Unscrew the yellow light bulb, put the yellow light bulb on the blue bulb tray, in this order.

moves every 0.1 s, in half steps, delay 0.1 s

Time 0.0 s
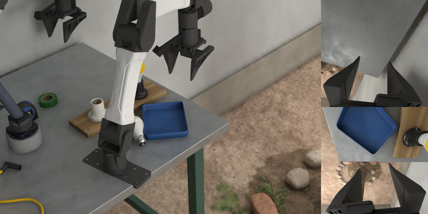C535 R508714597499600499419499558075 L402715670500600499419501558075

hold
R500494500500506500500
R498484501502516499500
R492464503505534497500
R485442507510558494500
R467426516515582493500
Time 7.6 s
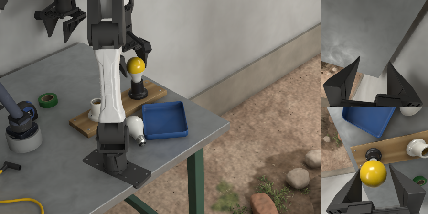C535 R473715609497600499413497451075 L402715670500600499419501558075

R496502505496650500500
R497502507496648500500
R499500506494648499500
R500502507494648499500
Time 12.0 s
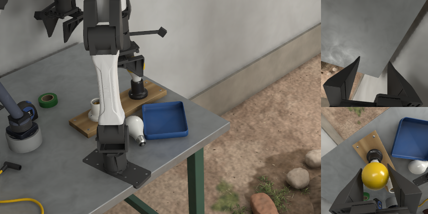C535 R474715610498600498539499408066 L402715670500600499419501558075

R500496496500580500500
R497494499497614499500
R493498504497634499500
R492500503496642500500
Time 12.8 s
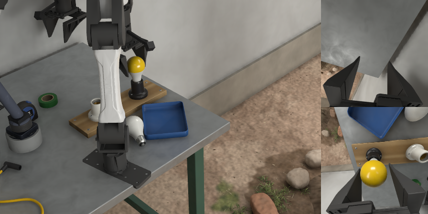C535 R473714609497600499419498442074 L402715670500600499419501558075

R495502503496648500500
R496502505496648500500
R499500506496648500500
R500500507494648499500
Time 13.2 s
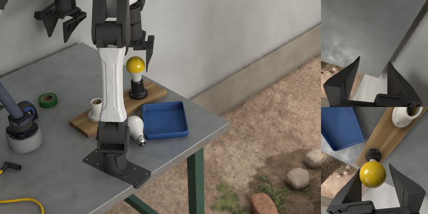C535 R472714609497600500401497515074 L402715670500600499419501558075

R502500506493648500500
R501500502494650502500
R502498499496650500500
R503494501498648497500
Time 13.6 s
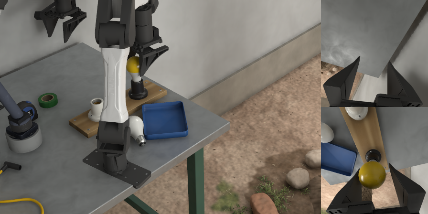C535 R472715611497600498450500586074 L402715670500600499419501558075

R502494503498646497500
R504494502498640497500
R506496501499626498480
R506498498499586498500
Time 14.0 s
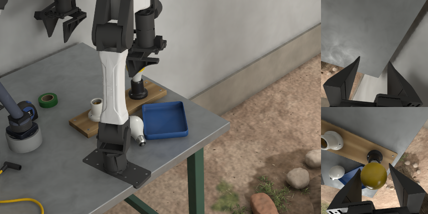C535 R472715611497600498542503591074 L402715670500600499419501558075

R506498498
hold
R501496502504500500500
R501496502504466500496
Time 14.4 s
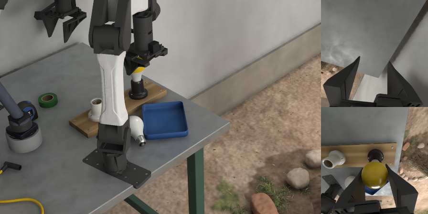C535 R473715611496600497564504577058 L402715670500600499419501558075

R501496502506424501500
R500496500506386501500
R500496500507364500500
R503496501508354502500
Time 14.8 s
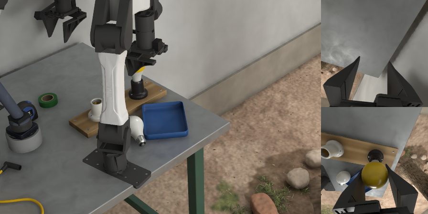C535 R472715610496600498534504594058 L402715670500600499419501558075

R503496501508350502500
R503496501508348502500
R503496501508348502500
R504496502508350502500
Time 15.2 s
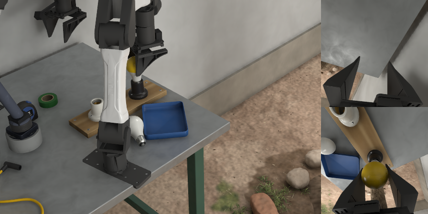C535 R472714609497600497441500581058 L402715670500600499419501558075

R504496502508348505500
R502496503506350506500
R500498504506348506500
R500498504506348506500
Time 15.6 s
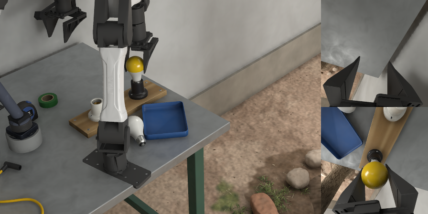C535 R473714609499600498400499506058 L402715670500600499419501558075

R499498503504348507500
R498498504505350508500
R498500504505350508500
R496500505505350508500
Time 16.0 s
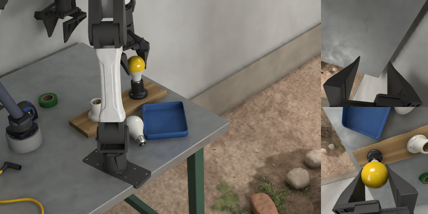C535 R474714609500600498433498426058 L402715670500600499419501558075

R496500505505348508500
R495500503504356507500
R495500503503372505500
R494500502502414503500
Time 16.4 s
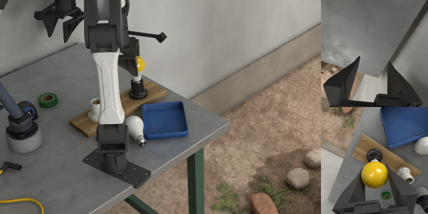C535 R474714610498600499512499401058 L402715670500600499419501558075

R496500500500454504500
hold
hold
R496498498501496502510
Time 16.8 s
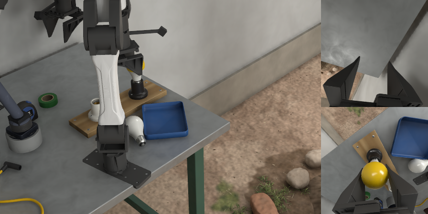C535 R474714610497600498538499408058 L402715670500600499419501558075

R496498498501496502509
hold
hold
R499500498501506502508
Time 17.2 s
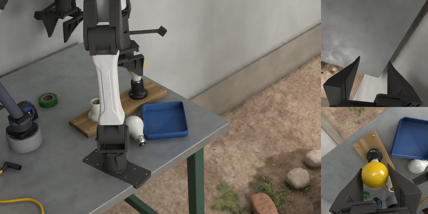C535 R474714610497600498539499408067 L402715670500600499419501558075

R498498497501538502500
R498498497500578500500
R499498498497614499500
R495500503497634499500
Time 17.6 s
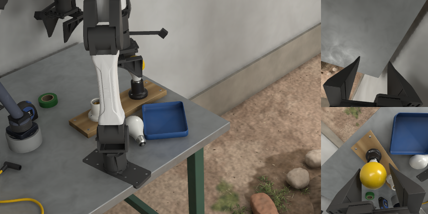C535 R474714609497600499512499401075 L402715670500600499419501558075

R492500503496644500500
R489500502496646500500
R491500501494648499500
R494502502494648499500
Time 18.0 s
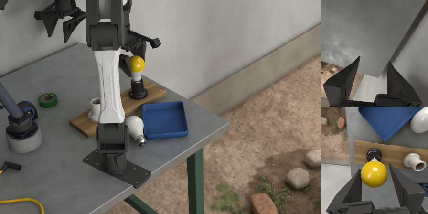C535 R473714609497600499434498425075 L402715670500600499419501558075

R497502502494650499500
R498500504496648500500
R499500506496650500500
R499500506494648499500
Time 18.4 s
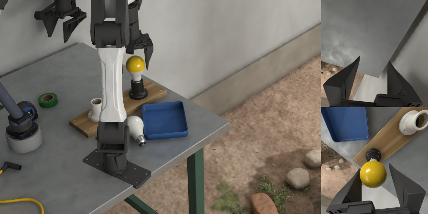C535 R473714609497600500400497504075 L402715670500600499419501558075

R497502507493648500500
R498502508494648499500
R499502503493650500500
R502498499494648499500
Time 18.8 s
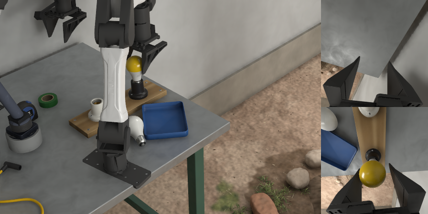C535 R472714611497600499432499573075 L402715670500600499419501558075

R503494501498648497500
R504492502498648497500
R506494501498640497500
R507496500499624498480
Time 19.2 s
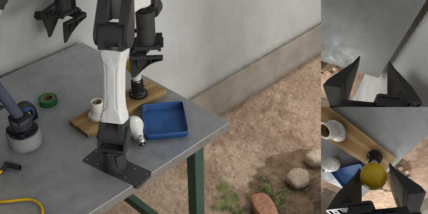C535 R472714611497600498524503597075 L402715670500600499419501558075

R506498498499586498500
hold
hold
R503498501503500498500
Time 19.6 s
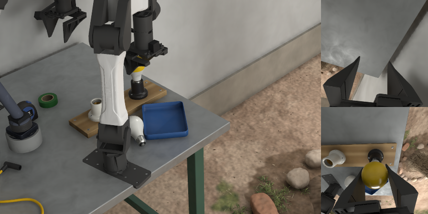C535 R472714611496600497564504577058 L402715670500600499419501558075

R503496501504466500496
R502496499506424501500
R500496500507384500500
R500496500507362500500
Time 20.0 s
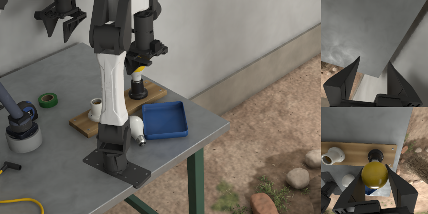C535 R472714610496600498543504590058 L402715670500600499419501558075

R504496500507354500500
R504496500507350500500
R506496501507348500500
R504496502508348502500
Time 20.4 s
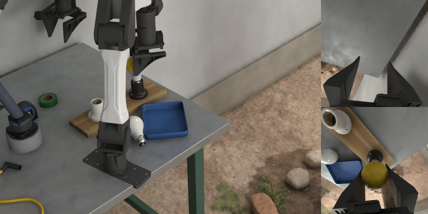C535 R472714610496600498471501596058 L402715670500600499419501558075

R504496502508348502500
R504496502508348505500
R503496505508348505500
R503496505506348506500
